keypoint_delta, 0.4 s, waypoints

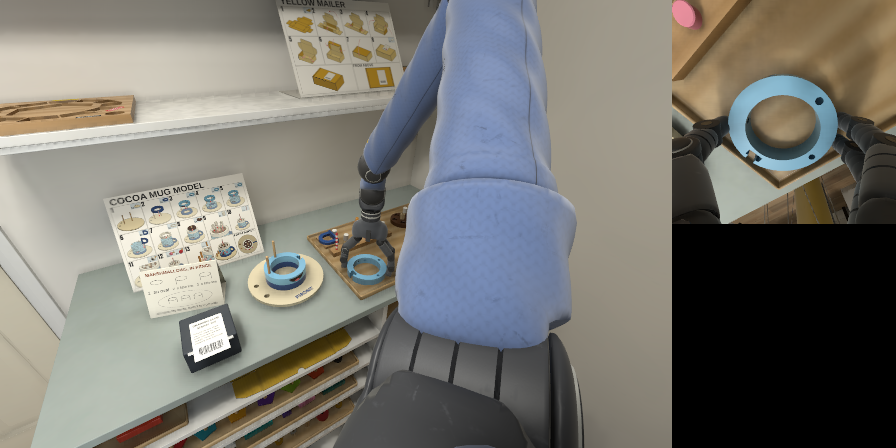R 104 632 745, -1 100 -9, 98 -1 -21, 126, tips 0 -77 176, 15 72 178, -15 72 178. Base. Head -60 32. Camera 663, 0 53 85, 100 0 0

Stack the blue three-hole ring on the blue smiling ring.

R500497500517500496483501503t500533503i500477502m500475502 B500500500
